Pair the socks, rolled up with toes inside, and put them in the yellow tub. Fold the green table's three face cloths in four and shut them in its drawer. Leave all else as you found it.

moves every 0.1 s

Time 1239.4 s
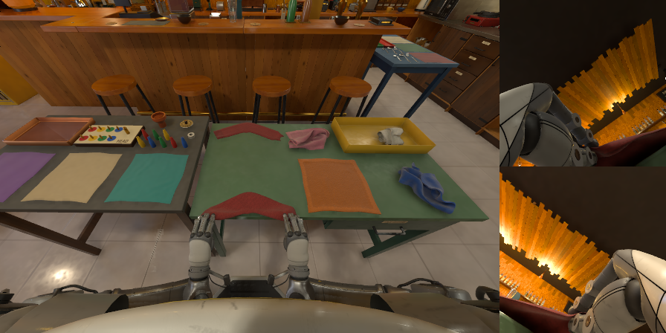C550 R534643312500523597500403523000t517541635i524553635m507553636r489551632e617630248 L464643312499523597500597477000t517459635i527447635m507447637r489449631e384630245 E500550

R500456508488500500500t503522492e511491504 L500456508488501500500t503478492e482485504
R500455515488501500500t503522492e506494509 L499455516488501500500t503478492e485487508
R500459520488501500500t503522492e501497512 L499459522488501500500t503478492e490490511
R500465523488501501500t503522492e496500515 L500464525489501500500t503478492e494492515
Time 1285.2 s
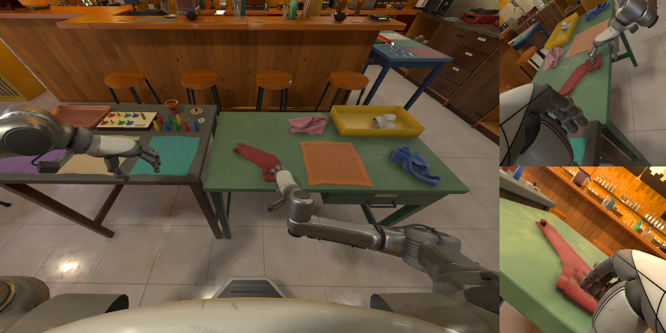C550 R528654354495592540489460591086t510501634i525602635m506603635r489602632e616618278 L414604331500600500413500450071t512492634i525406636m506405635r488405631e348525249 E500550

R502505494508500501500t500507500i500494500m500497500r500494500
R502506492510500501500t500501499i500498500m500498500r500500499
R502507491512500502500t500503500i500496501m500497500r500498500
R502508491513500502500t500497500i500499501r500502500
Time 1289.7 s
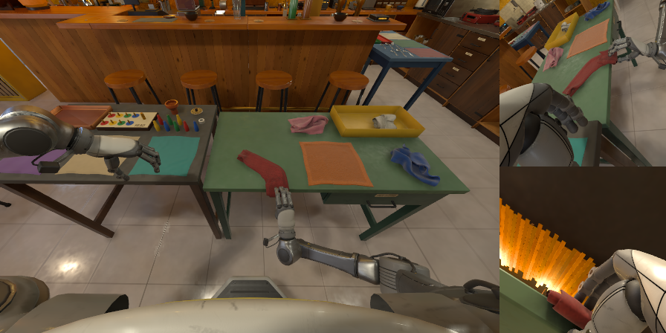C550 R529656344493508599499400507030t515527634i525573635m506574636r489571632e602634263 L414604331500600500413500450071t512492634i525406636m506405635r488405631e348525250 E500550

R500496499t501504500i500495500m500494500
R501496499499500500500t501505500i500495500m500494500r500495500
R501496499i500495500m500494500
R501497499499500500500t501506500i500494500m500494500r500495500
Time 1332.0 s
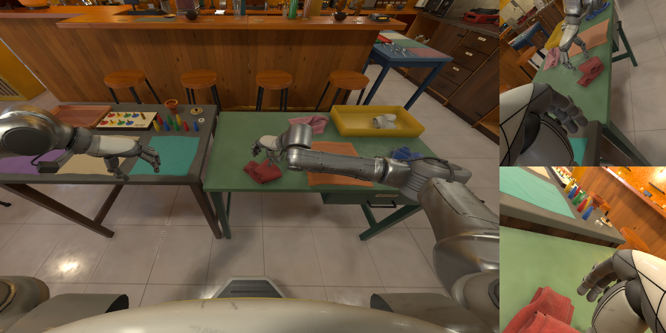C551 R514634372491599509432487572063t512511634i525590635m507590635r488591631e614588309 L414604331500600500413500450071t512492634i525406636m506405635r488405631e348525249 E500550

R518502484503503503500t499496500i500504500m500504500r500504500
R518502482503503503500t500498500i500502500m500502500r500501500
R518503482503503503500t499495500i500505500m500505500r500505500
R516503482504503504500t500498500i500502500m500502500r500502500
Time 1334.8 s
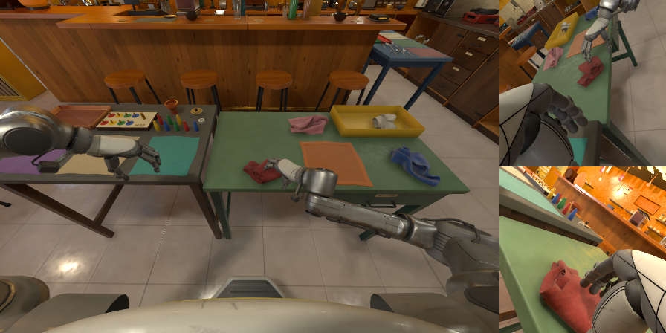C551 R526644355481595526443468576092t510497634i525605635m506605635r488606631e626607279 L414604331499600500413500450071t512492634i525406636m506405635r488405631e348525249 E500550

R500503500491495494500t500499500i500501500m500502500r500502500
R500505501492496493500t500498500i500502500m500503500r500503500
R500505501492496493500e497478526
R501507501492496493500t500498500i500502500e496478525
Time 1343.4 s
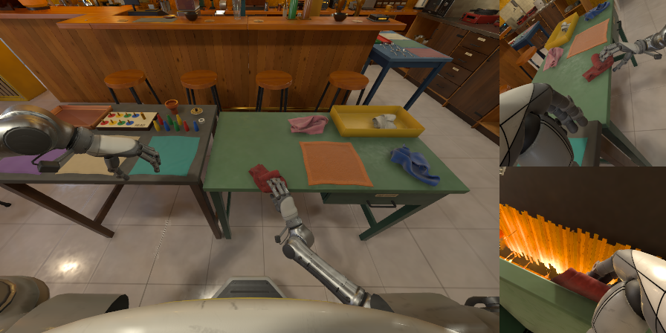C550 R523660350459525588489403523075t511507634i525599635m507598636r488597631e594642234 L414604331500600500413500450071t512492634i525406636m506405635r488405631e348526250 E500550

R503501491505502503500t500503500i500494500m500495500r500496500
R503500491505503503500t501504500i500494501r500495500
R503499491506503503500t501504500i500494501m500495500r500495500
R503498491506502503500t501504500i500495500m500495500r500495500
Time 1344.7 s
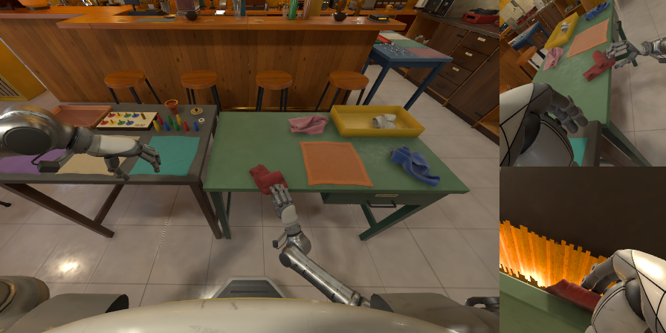C550 R525659345463512592496401511057t513515634i525588636m506588635r489589632e592643232 L414604331500600500413500450071t512492634i525406636m506405635r488405631e348526250 E500550

hold
Rm500499500
Rr500499500
R501499499t500498500i500502500m500501500r500501500
R501493499498500499500t500497500i500503500m500502500r500502500
R501487499496500498500t500498500
R500484499496500498500t500497500i500503500m500503500r500503500
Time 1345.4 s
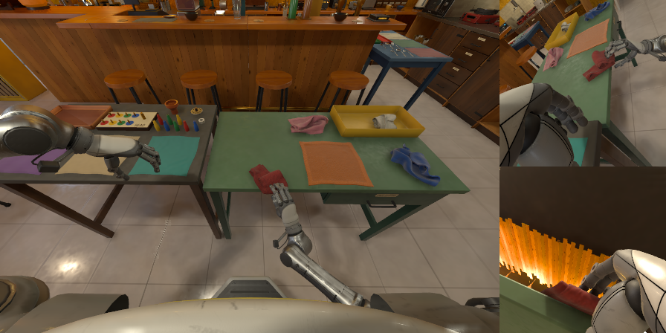C550 R525657345463515592495401514061t512512634i525590636m507590635r489590632e593642230 L414604331500600500413500450071t512492634i525406636m506405635r488405631e348526250 E500550

R500485500496499498500i500502500m500502500
R499485503496498498500i500501500
R498486507495497498500
R497491510495497498500
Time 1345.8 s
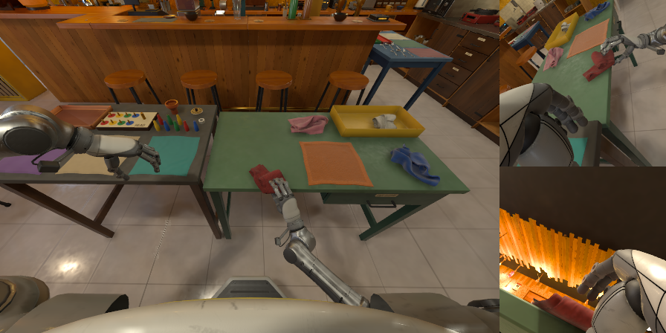C550 R524651347461522589491403520065t512510634i525592636m507592635r489592632e593642227 L414604331500600500413500450071t512492634i525406636m506405635r488405631e348526250 E500550

R498496512496497498500e502500509
R498501512496497498500e503500512
R498505513498498499500t500503500
R498509512500499499500t501504501
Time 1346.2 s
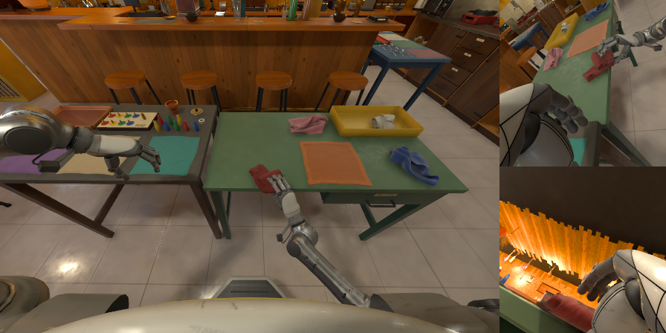C550 R523651350459530586487405527067t512509633i525592636m507592635r489592632e593642229 L414604332499600500413500450071t512492634i525406636m506405635r488405631e348526251 E500550

R499511511
R499515511
R499516509503499501500
R500517500t500499500
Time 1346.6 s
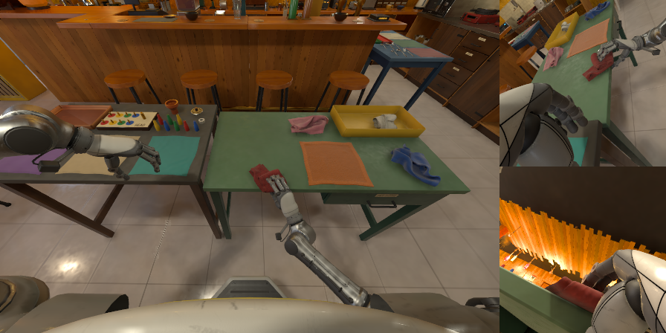C551 R523657351458530586487405527064t512511634i525592636m507592635r489593632e594642231 L414604331500600500413500450071t512492634i525406636m506405635r488405631e348526249 E500550

R501514497t500499500
R501510497r500499500
R501507498i500495500m500496500
R502506496501501501500i500493500m500494500r500496500
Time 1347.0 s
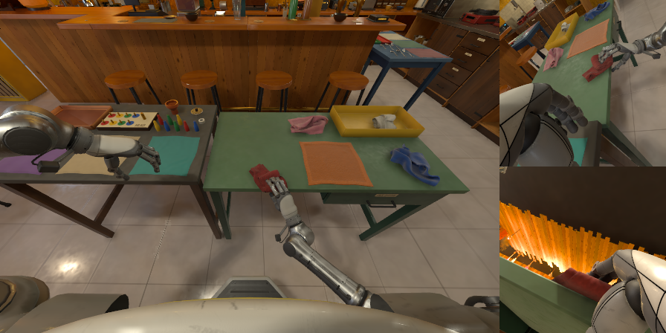C550 R523660352458528586487404525071t512510634i525597635m506597635r489596631e595642235 L414604331500600500413500450071t512492634i525406636m506405635r488405631e348526250 E500550

R503506493503502502500i500491500m500492500r500495500
R503506490504502502500i500490500m500491500r500494500
R503505489504502502500i499490500m500490499
R504505490504503503500i499490500m500490499r500494499
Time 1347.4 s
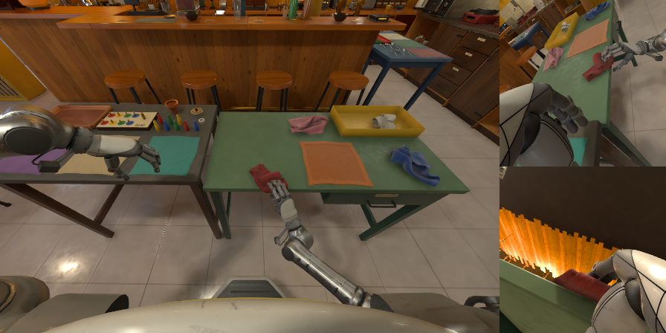C550 R524661349459521589491402519069t512510634i525595635m507596636r489594632e594642234 L414604331500600500413500450071t512492634i525406636m506405635r488405631e348526250 E500550

R504505490505503503500i499490500m500490499r500494499
R504505490505503502500m500491499
R503504491505502502500
Rm500492499
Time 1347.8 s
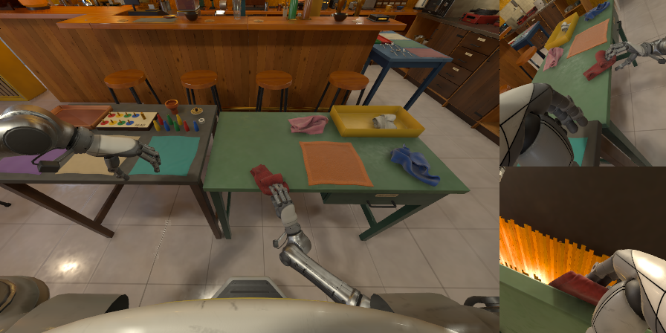C550 R525661346462513592494401512066t512510634i525592635m507592636r489592631e593643234 L414604331500600500413500450071t512492634i525406636m506405635r488405631e348526250 E500550

Ri500493500m499492499
Rm499492498r500497500
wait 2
R502503497
hold
Rm500493499r501498501
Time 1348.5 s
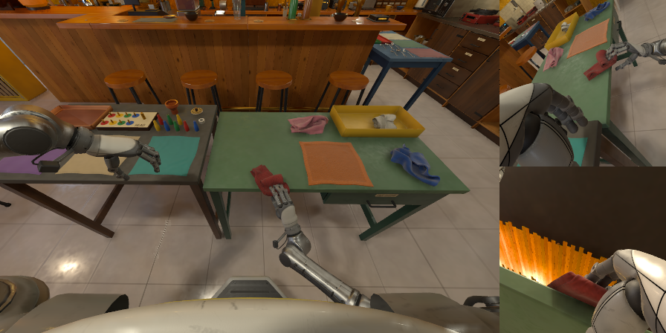C550 R525661345462512592495401510065t512510634i525591635m506591635r489592632e593643234 L414604331500600500413500450071t512492634i525406636m506405635r488405631e348526250 E500550

R501503498i500494500
hold
Rm500493499r500498500
Ri500495500
Rt500499500i500496500m500495499
R501502498499501500500t500503500i500499500m500498500r500497500
R501501497500501501500i499497500r500494500
R501500497t500499500i499500500m500499500r500499500
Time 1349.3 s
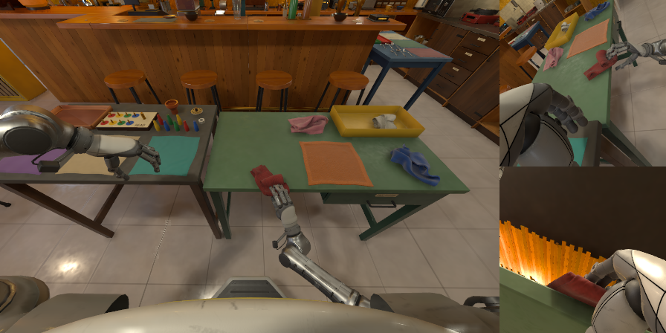C550 R525661345463511592496401510064t512512634i525592636m507593635r489591632e592643234 L414604331500600500413500450071t512492634i525406636m506405635r488405631e348526250 E500550

R501499497500501501500t500501500i500496500m500499500r500497499
R502498496t501504500r500500499
R502497496501501501500t501504500i500495500
R502497497t501504500i500493500r500501500
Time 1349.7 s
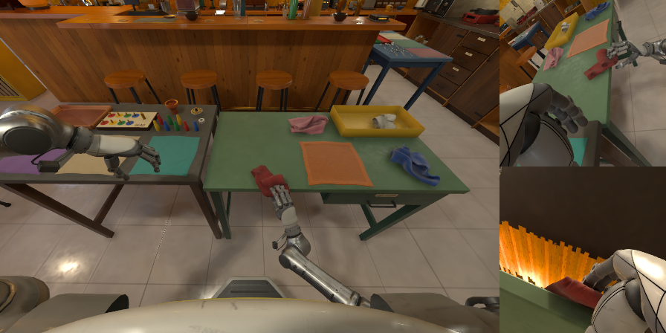C550 R525660344464510593497401509059t513515634i525589636m507592635r489592631e592643233 L414604331500600500413500450071t512492634i525406636m506405635r488405631e348526250 E500550

R501497498501501501500t501504500i500495500
R501497498i500495500
R501496497501501500500t501504500i500494500
R501496497501501500500t501506500
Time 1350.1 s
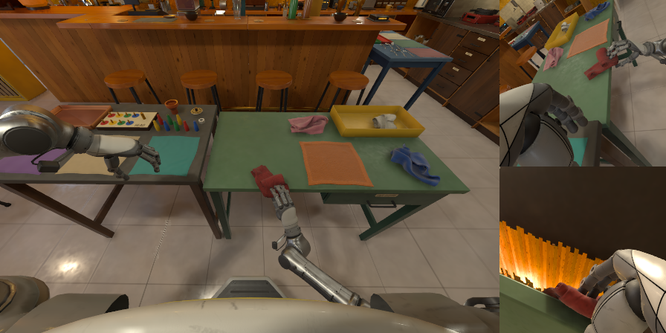C550 R525659343465509593497400509052t513519634i525583636m507592635r489592631e592643232 L414604331500600500413500450071t512492634i525406636m506405635r488405631e348525250 E500550

R501496498t501504500i500494500
R501496498501501501500t501506500i500494500m500501500
R501496498t501503500i500494500
R500496498t501506500i500493500
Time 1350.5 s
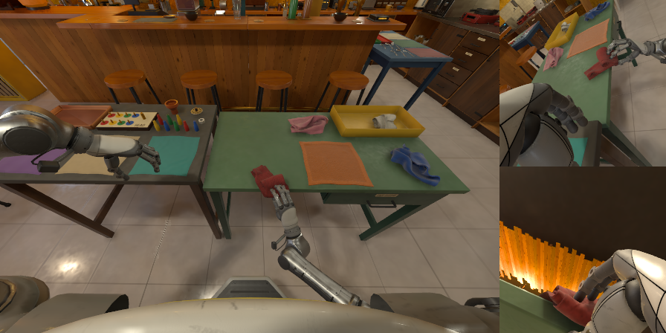C550 R525657343466508594498400508043t514525634i525576636m507593635r489592631e591643230 L414604331500600500413500450071t512492634i525406636m506405635r488405631e348525250 E500550

R500496499t501504500i500493500
R501496499t501506500i500493500
R501496499t501503500i500494499
R501496499499501500500t500503500i500494499
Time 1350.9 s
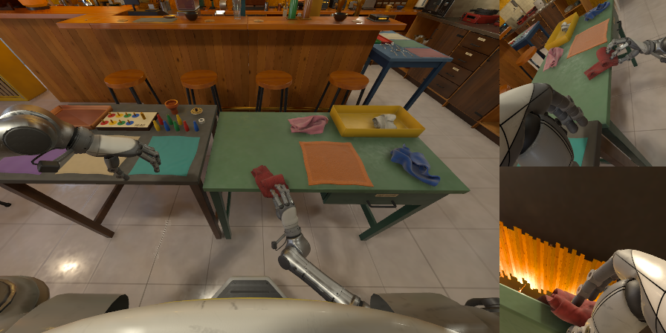C550 R525656343466508594498400508033t515531634i525568636m507593635r489592631e591643230 L414604331500600500413500450071t512492634i525406636m506405635r488405631e348526250 E500550

R501496499t501503500i499495500
R501496499499500499500t501506500i499495500
R501497499t500502500i499499500m500499500
R501497499499500500500t500506498i499495498m500495500r500499500e504498500
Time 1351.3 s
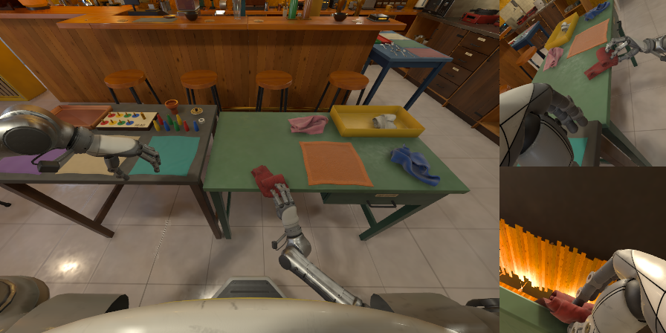C550 R526655343466510594497400509027t516535634i524564636m507592635r489592631e591643228 L414604331500600500413500450071t512492634i525406636m506405635r488405631e348526250 E500550

R500497499499500500500t501512496i499491497m500493499r500498500e503499500
Rt501514495i499490497m500493499r500497500
Rt500511496
R501499499t500509497i499492497r500497500
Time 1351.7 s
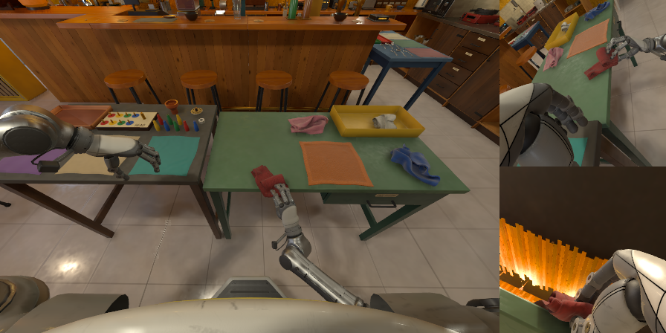C550 R525654343466511594497401510015t517542632i524561635m506584635r489588631e592642228 L414604331500600500413500450071t512492634i525406636m506405635r488405631e348526250 E500550

Rt500509497m500499500
Rt500509497i499491497m500499500r500498500
Rt500509497r500498500
Rt500509497m500499500r500498500
Rt500510497m500499500r500498500
Rt500510497i498490497m500499500r500498500
Rt500510497m500499500r500498500
Rt500510497m500499500r500498500
Rt500511496i499489496m500498500r500498500
Rt501511496r500498500
Rt501511496r500498500
Rt501511496i498488496m500499500r500498500
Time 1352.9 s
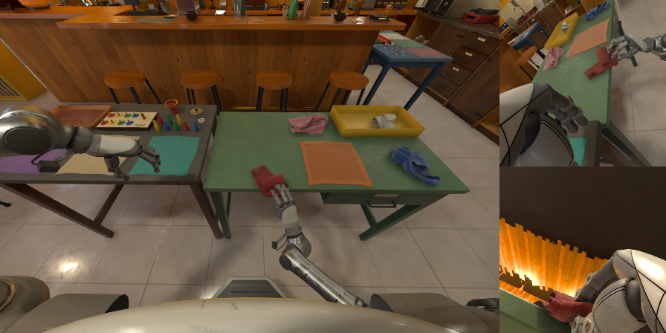C550 R525654343466511594497401510012t517542633i526560636m506580634r489582631e592642228 L414604331500600500413500450071t512492634i525406636m506405635r488405631e348526250 E500550

Rt501511496r500498500
Rt501512496r500498500
Rt501511496i497489496r500498500
Rt500505498i498496498m500498500r500497500
Rt498493500i499506499m500495500r500496500
Rt498486502i500512500m500494501r500496500
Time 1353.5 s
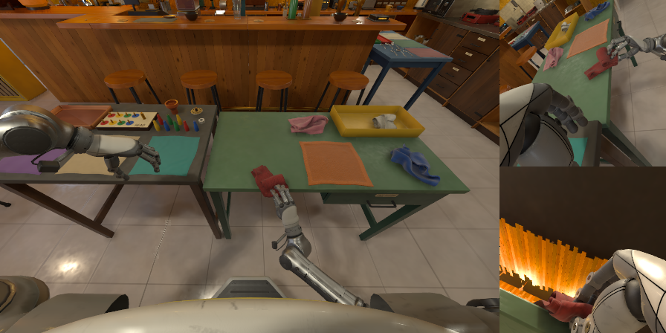C550 R525654343466511594497401510015t517539633i525563635m506577634r489577631e592642228 L414604331500600500413500450071t512492634i525406636m506405635r488405631e348526250 E500550

Rt497485502i500513500
Rt498490501
Rt500497500i500503500
hold
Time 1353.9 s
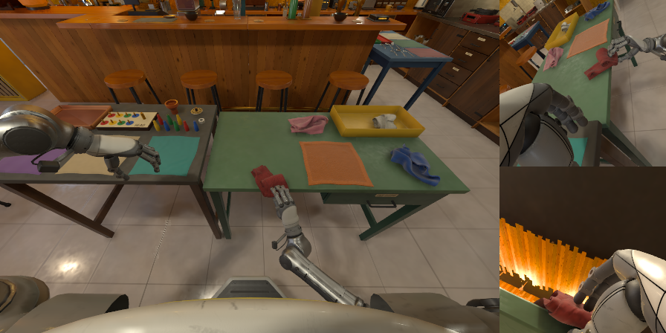C550 R525654343466511594497401510030t515527634i525574636m506574635r489575631e592642228 L414604331500600500413500450071t512492634i525406636m506405635r488405631e348526250 E500550

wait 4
Rt500503500i500497500m500498500r500498500
Rt501506500i500494500m500495500r500495500
Rm500495500
Rt501505500i500494500m500495500r500495500
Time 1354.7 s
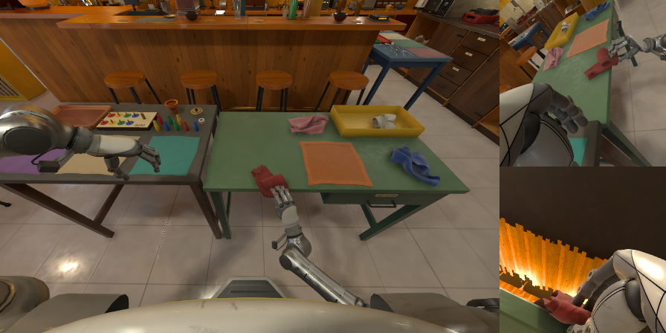C550 R525654343466511594497401510020t516533634i525569636m506569635r489570631e592642228 L414604331500600500413500450071t512492634i525406636m506405635r488405631e348526250 E500550

Rt501504500i500494500m500495500r500495500
Rt501504500i500494500m500495500r500495500
Rt501504500i500494500m500494500r500495500
Rt501504500i500494500m500494500r500495500
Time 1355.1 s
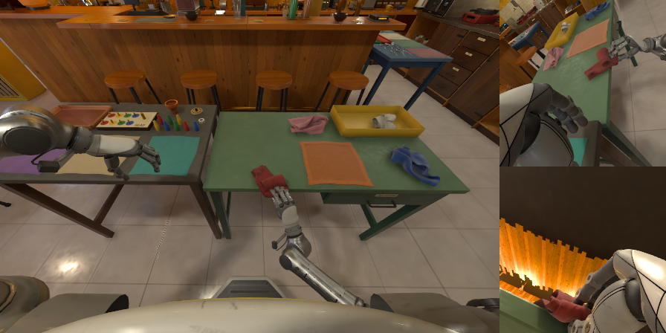C550 R525654343466511594497401510009t516537634i525562636m506564636r489564631e592642228 L414604331500600500413500450071t512492634i525406636m506405635r488405631e348526250 E500550

Rt501504500i500493499m500494499r500495500
Rt501505500i500492499m500493499r499494500
Rt501506500i499492499m500492499r499494500
Rt501503499i499492498r500493499
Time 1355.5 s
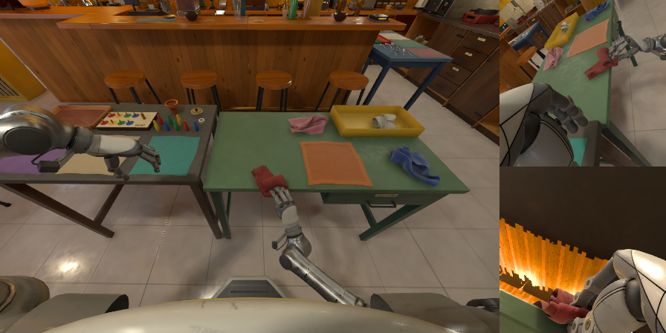C550 R525654343466510594497401510006t516537636i526558637m507561638r488560633e592642228 L414604331500600500413500450071t512492634i525406636m506405635r488405631e348526250 E500550

Rt501509498i498494498m500495498r500491499
Rt502517495i497490497m499493496
Rt503524492i496488495m499491495r500494497
Rt503523492i497486495r501492497
